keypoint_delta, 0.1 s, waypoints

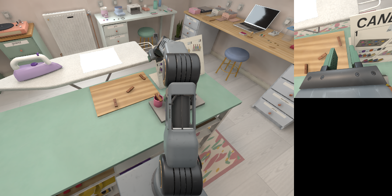R 38 462 764, -30 74 61, 90 0 44, 35. Base. Head -26 48. Camera 687, 0 74 67, 100 0 0

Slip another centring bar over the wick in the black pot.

R434485560498506489496506493 B500500500 E498499
